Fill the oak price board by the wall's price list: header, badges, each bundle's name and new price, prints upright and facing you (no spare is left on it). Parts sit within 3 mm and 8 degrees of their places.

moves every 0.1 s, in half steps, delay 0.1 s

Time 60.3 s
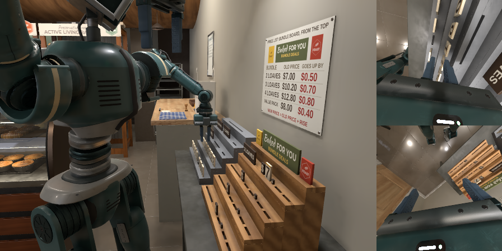C513 R489490381501600500541500591110e440449325 L521586540500600500600500509021e463487552

L467536597
L469538593
L473540575
L482540553
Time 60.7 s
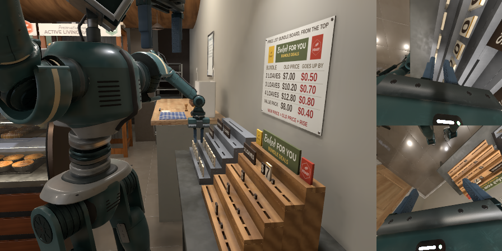C513 R489490381501600500541500591110e440450325 L514594560500600500600500509021e459488552

L490534531
L496524516
L498512506
hold
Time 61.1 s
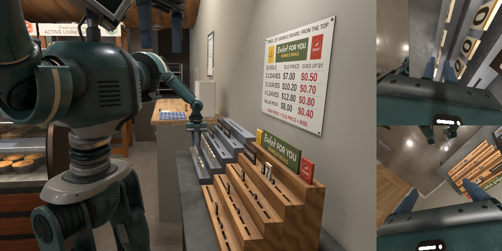C513 R489490381501600500541500591110e440450325 L512600566500600500600500509021e461492553

hold
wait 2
L500508500
L499518497
L501524498
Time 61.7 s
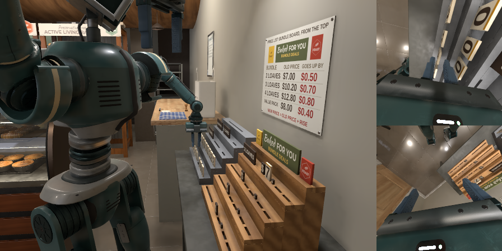C513 R489490381501600500541500591110e440450325 L512601566500600500600500509021e461492553

L500524500
L500518500
L500512500501500498478
L500508500
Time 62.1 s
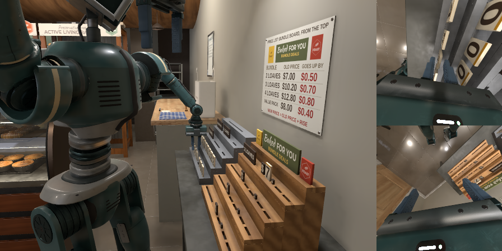C513 R489490381501600500541500591110e440450325 L512606566500600500600500509021e464494554

L500504500500500500500
hold
L500500500
hold
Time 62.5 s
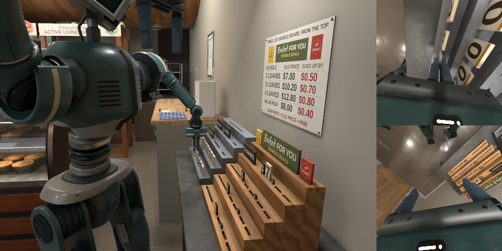C513 R489490381501600500541500591110e440450325 L512607566500600500600500509005e464495554

hold
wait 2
L500488500
L500472500
L500448500e465482495
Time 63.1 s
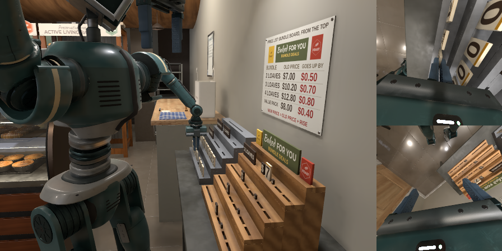C513 R489490381501600500541500591110e440450325 L512605566500600500600500509004e464494554

L500430496
L505424481
L510430461
L521442433
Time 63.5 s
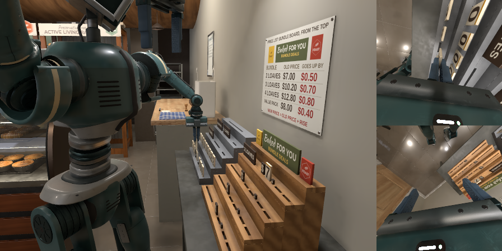C513 R489490381501600500541500591110e440450325 L513590563501600500600499509004e456489552

L528454410
L531460401
L532464399
L532466399e526504504
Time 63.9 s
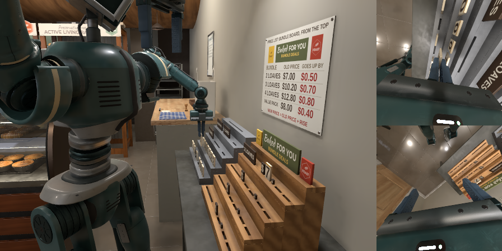C513 R489490381501600500541500591110e440450325 L519580544501600501600499509004e457483551

L531466396e532512506
L533468397e540514507
L534470395e553522507
L534470395498500499500
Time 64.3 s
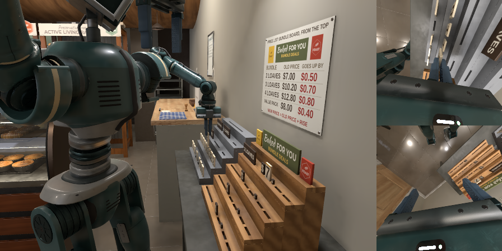C513 R489490381501600500541500591110e440450325 L526573522501600500600499509004e464484552

L534470395497500497500
L534472395496500494500
L535474396496500494500
L535476396496500494500
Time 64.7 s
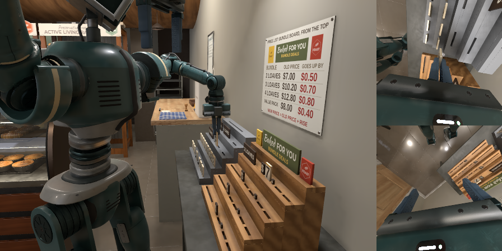C513 R489490381501600500541500591110e440450325 L533567499504600498600497509004e478492552

L536476394496500494500
L535476391496500494500
L534478393494500493500
L536480394494500493500
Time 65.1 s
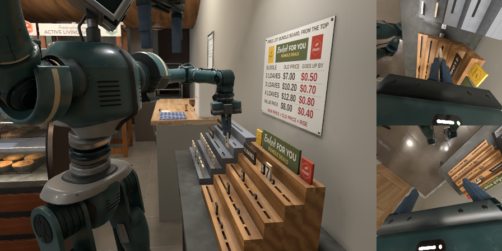C513 R489490381501600500541500591110e440450325 L541562476508600495599493509004e499505547

L537482392496500494500
L535484391496500494500e591544413
L535484391497500492500e582528409
L534484393e573522404
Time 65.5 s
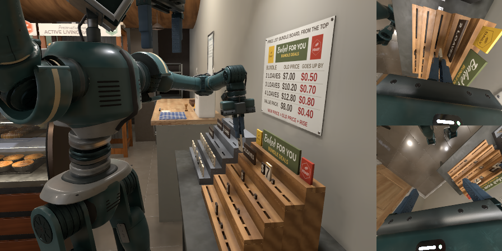C513 R490490381501600500541500591110e440450325 L549558453512599492599489510004e520517531

L534486393497500497500e563522398
L535488391497500497500e553518394
L535490391e545510393
L534492393e536502394
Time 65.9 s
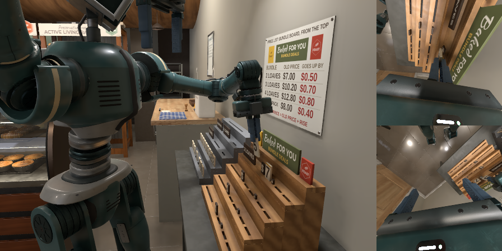C513 R489490381501600500541500591110e440449325 L556555430514599491599487510004e534521508

L532494399e527494401
L526504414
L522518431
L515536456
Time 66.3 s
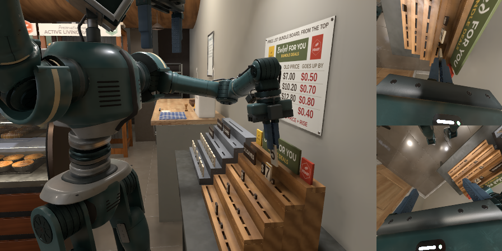C513 R489490381501600500541500591110e440450325 L563555409514599491599486510004e540521487

L508550479
L505546493498500499500
L501530498
L500514500
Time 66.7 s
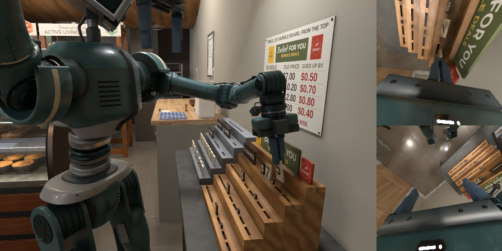C513 R489490381501600500541500591110e440450325 L564564405515598491599486510004e540524481

hold
hold
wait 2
L500502500
L500506500
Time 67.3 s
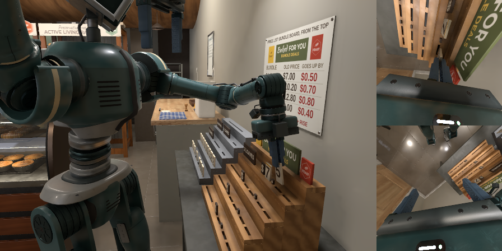C513 R489490381501600500541500591110e440450325 L564565405515598491598486510004e540525482

L500510500
L500512500500502500500
L500512500
L500512500
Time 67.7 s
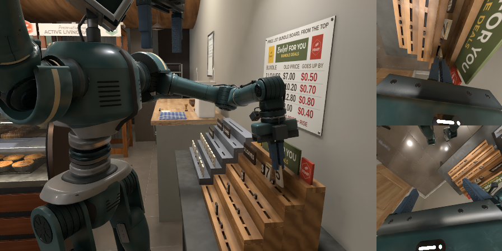C513 R489490381501600500541500591110e440450325 L564567405515598490599486509004e540526482

L500512500
L500510500
L498508499
L496506500
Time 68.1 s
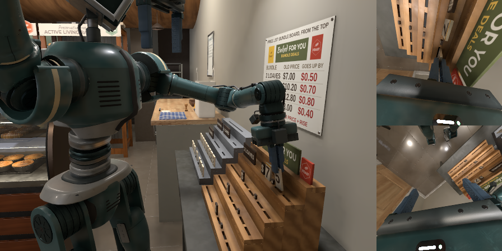C513 R489490381501600500541500591110e440450325 L564569405515598490599486509004e539527482

L491504501
L492506503501500503500
L498504506502500507500
L500506504502500511500
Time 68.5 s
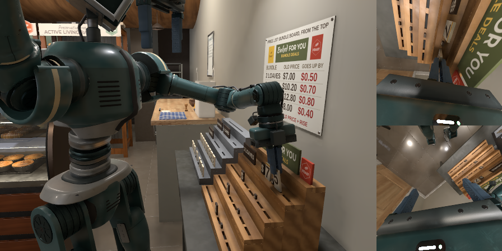C513 R490490381501600500541500591110e440450325 L563570405515598491599486509004e539528483

L502506501506500513500
L503510499510500512500
L503510499510500512500
L503508499509500510500
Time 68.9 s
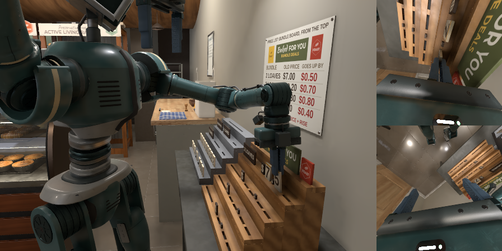C513 R489490381501600500541500591110e440450325 L564571405507600494599494509004e539527480

L503508499507500509500
L503508499506500507500
L503510499505500504500
L503506499
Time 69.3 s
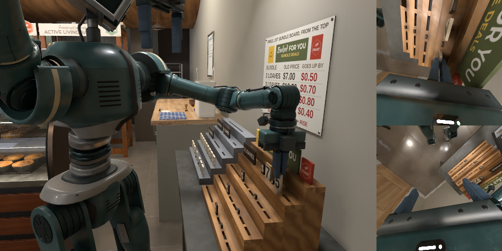C513 R489490381501600500541500591110e440450325 L565573404501600499600499509004e539527475

hold
hold
L502502501500500500517
hold
hold
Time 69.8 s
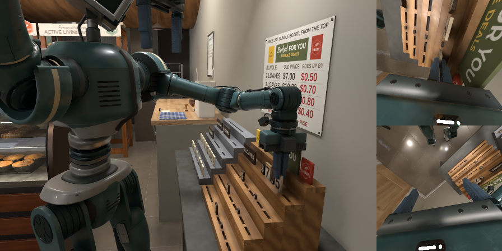C513 R489490381501600500541500591110e440450325 L565573404501600500600499509004e539527474

hold
hold
L500492500
L499480502
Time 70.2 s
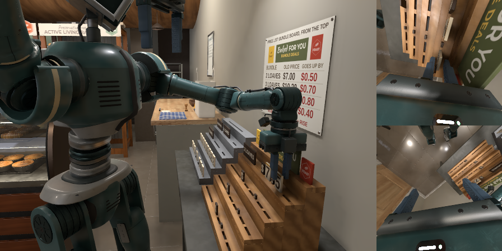C513 R489490381501600500541500591110e440450325 L565574404501600500600499509021e539527474

L496468516
L492460533
L484468560
L478482586
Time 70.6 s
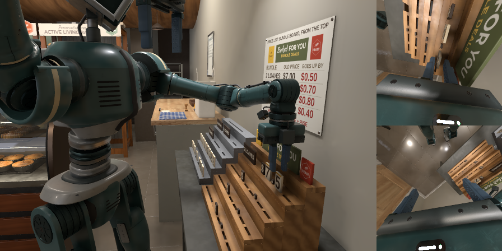C513 R489490381501600500541500591110e440450325 L564568408501600500600499509021e540525478

L473494603e485494606
L471500609
L471502609
L471504609
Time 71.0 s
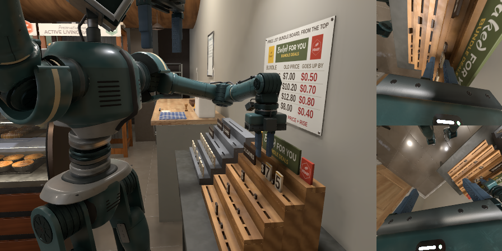C513 R489490381501600500541500591110e440450325 L559565428501600499600499509021e537524499

L471506611
L471508611
L471510609
L472510607
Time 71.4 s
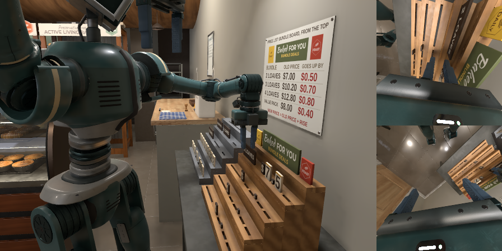C513 R489490381501600500541500591110e440450325 L553566452501600499600499509021e526521522

L471512609
L471514609
L472514607
L472516607
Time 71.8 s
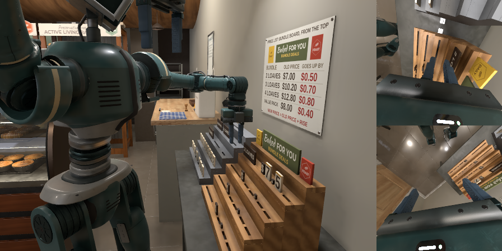C513 R489490381501600500541500591110e440450325 L547569475501600499600499509021e509512541

L472518607
L472518607
L472520607e420444519
L473522605e424454514
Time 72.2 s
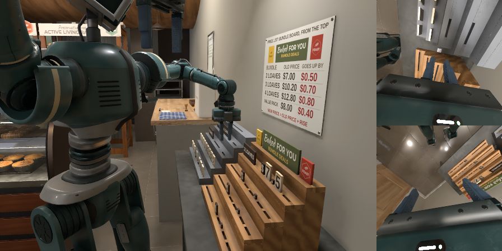C513 R489490381501600500541500591110e440450325 L541572498501600499600499509021e489497550

L473524605
L472526607
L473528605
L473528603
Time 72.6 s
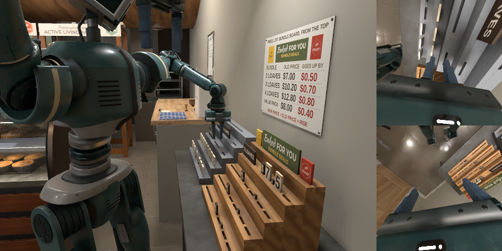C513 R489490381501600500541500591110e440450325 L534577521501600499600499509021e475488552

L474528601
L475530600
L478530586
L483528568
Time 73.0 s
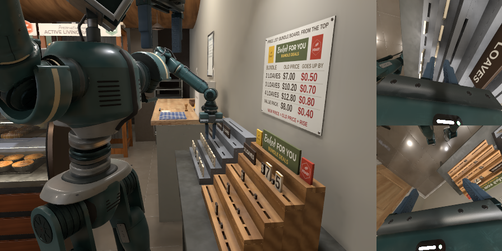C513 R489490381501600500541500591110e440450325 L529584543501600500600499509021e468484552

L489524547
L494518528
L498510512
hold
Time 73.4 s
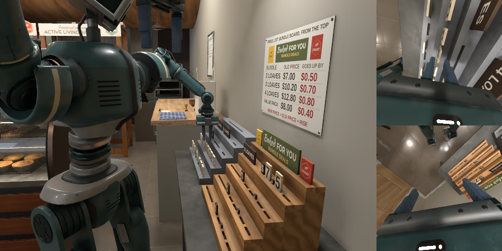C513 R489490381501600500541500591110e440450325 L526589555501600500600500509021e468486552

L500500500
hold
hold
L500510500
L500522500e507514503
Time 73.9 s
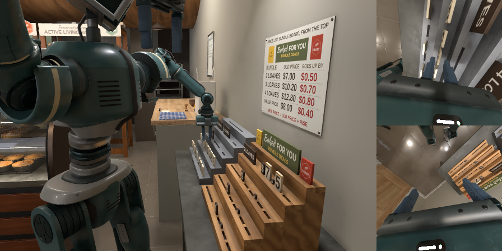C513 R489490381501600500541500591110e440450325 L526589555501600500600499509021e468486552

L501532498
L501534498
L500528500
L500516500500500500478
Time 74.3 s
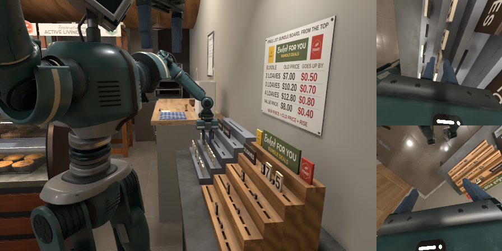C513 R489490381501600500541500591110e440450325 L526595555501600500600499509021e471489552

L500508500
L499504502
hold
L500502500
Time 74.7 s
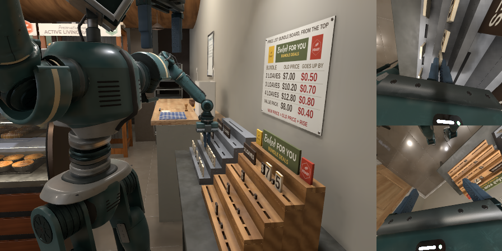C513 R489490381501600500541500591110e440450325 L526598555501600500600499509005e472490553

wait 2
L500490500
L500476500
L500452500
L500432496
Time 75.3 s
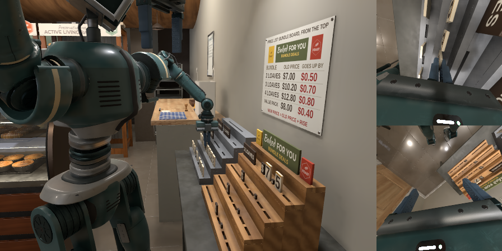C513 R490490381501600500541500591110e440450325 L526595555501600500600499509004e471489552

L502426484
L509432465
L515446437
L520458413
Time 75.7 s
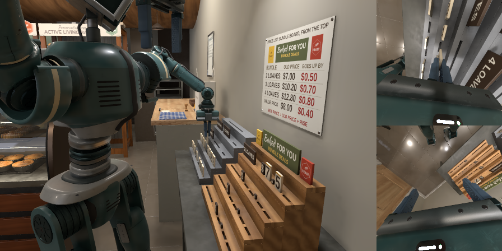C513 R489490381501600500541500591110e440450325 L527581551501600500600499509004e465483551

L523466402e519504501
L525470396e526514504
L525472396
L525474394
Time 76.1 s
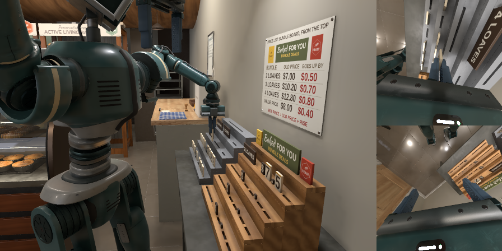C513 R489490381501600500541500591110e440450325 L531572531501600500600499509004e468483551

L525474394
L525476396
L525476396498500499500
L527478395497500497500
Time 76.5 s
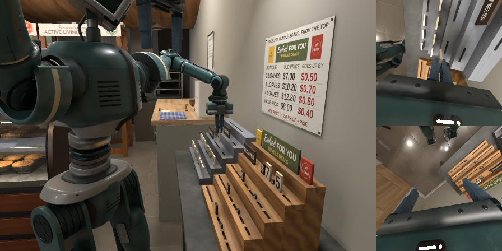C513 R489490381501600500541500591110e440450325 L537567508501600500600499509004e480489551

L528478393498500495500
L528480393498500495500
L526482392496500494500
L528484393494500493500
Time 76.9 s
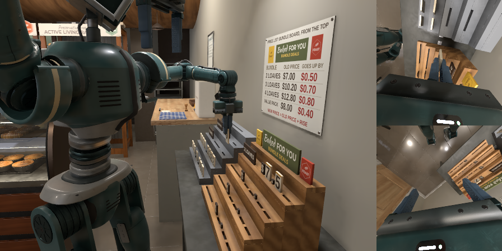C513 R489490381501600500541500591110e440450325 L543562485504600499600497509004e498503547

L528484393494500493500
L526484392496500494500e588556420
L527486390497500492500e580548413
L529488391497500492500e572540407
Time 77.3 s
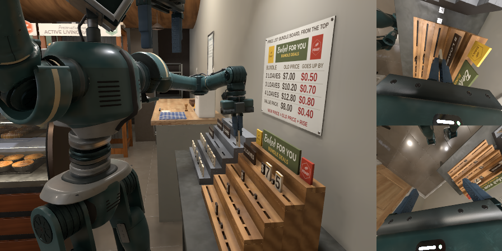C513 R489490381501600500541500591110e440450325 L549559462508600495599493510004e517518533

L527492390496500494500e564528405
L527492390496500494500e556520404
L527492390496500494500e547516400
L526494392
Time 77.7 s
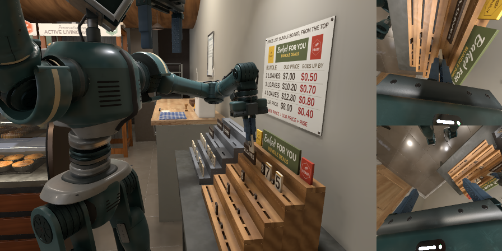C513 R489490381501600500541500591110e440450325 L555556438512599493599488510004e532524512

L526496392497502497500e533494401
L526496392e528480404
L526498392e521482401
L525502396e511488404
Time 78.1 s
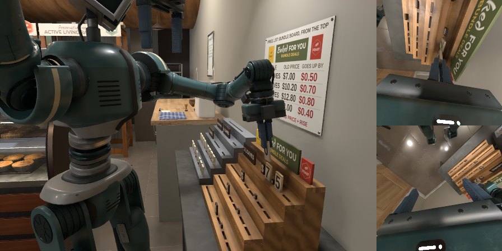C513 R489490381501600500541500591110e440449325 L560555415514599491599487509004e539524490

L521512412
L517524432
L512540457
L508552479
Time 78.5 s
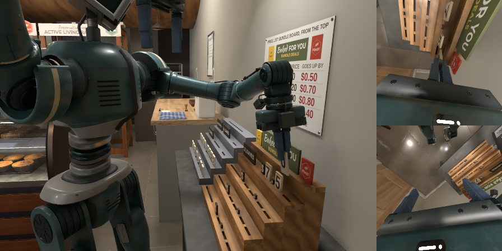C513 R489490381501600500541500591110e440449325 L565558395515599491599486509004e540522471

L502546494
L500528500
L500512500
hold
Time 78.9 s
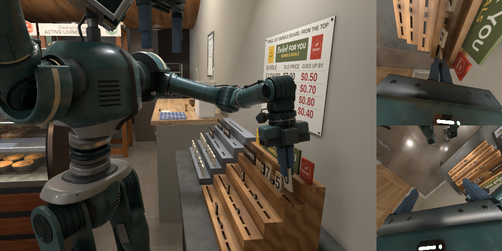C513 R489490381501600500541500591110e440449325 L566566393515598491599486509004e539526469

hold
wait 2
L499502502
L500508500
L500512500
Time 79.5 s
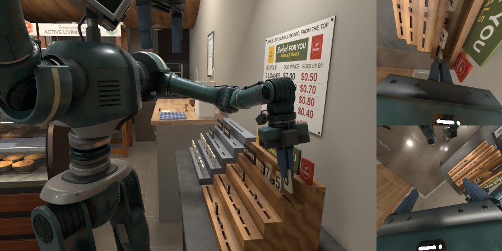C513 R489490381501600500541500591110e440449325 L566567393515598491599486509004e539526469

L500512500
L500510500
L500510500
L500512500
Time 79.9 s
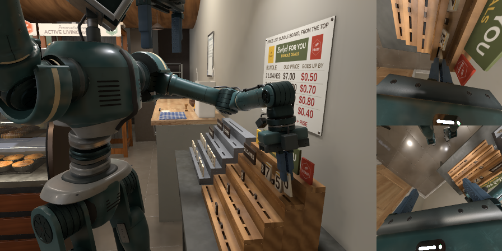C513 R489490381501600500541500591110e440449325 L566570393515598491599486509004e539527469

L500512500
L498510499
L496506500
L490504503
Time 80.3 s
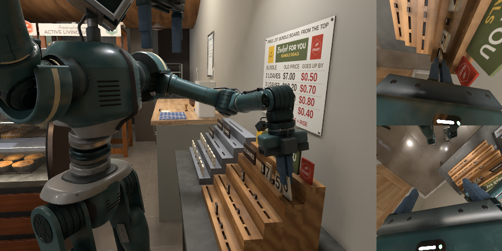C513 R489490381501600500541500591110e440449325 L565572393515598491599486509004e539529470

L492504503501500503500
L498504506501500509500
L500506504504500512500
L502508501508500514500
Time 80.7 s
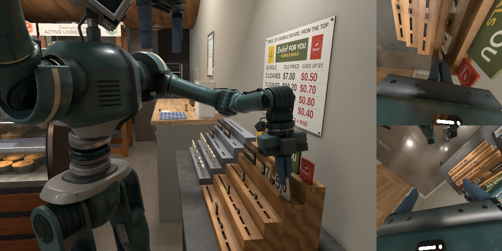C513 R490490381501600500541500591110e440449325 L565572393512599490599489509004e538529470

L503510499510498512500
L503510499510498512500
L503508499509500510500
L503508499505500508500
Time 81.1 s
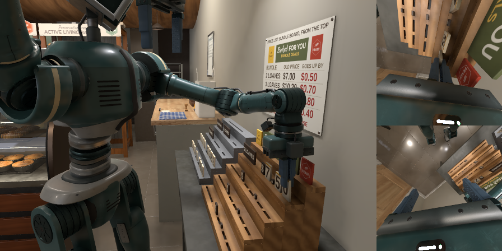C513 R490490381501600500541500591110e440449325 L566574393504600496599496509004e538528465

L503510499504500506500
L503510499503500503500
hold
hold
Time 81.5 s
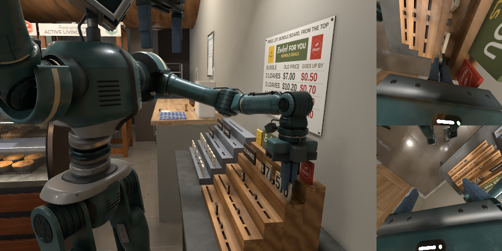C513 R489490381501600500541500591110e440449325 L566576392500600499600500509004e538528462

L500502500500500500500
hold
L500502500500500500517
hold
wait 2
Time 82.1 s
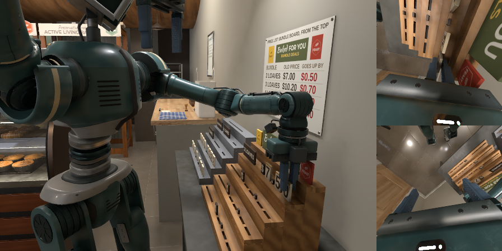C513 R489490381501600500541500591110e440449325 L566576392500600500600500509016e538528462

L500496500
L501486503
L500474511
L498464527
